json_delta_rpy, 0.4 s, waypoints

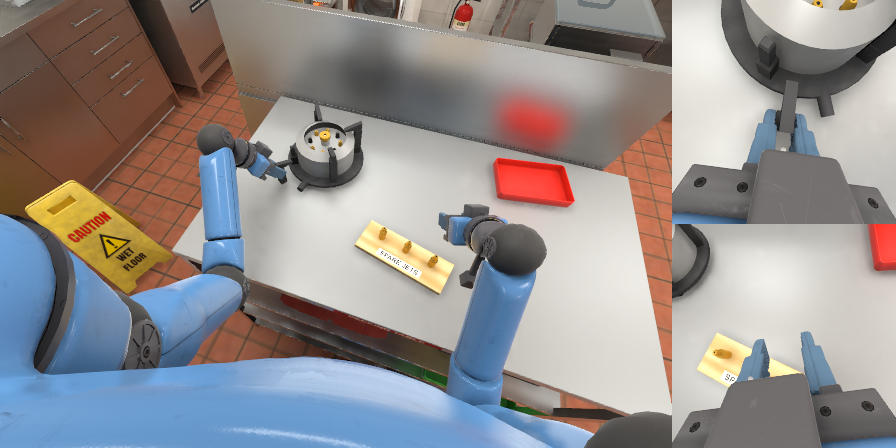R 482 -167 1056, 67 14 -73, 20 -98 0, 38. L 617 292 957, 43 -36 -83, -64 -77 0, 20. Base. Camera 97 14 1606, 50 11 -86, 21 -98 0

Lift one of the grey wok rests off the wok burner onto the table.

{"right": {"position": {"x": -0.5, "y": -0.1, "z": 0.1}}, "left": {"position": {"x": -0.8, "y": -0.2, "z": -5.3}, "rotation": {"roll": 0.0, "pitch": 0.1, "yaw": 0.1}, "grip": 0.11}, "base": {"forward": 0.1, "left": 0.2, "turn_left": 0.0}}
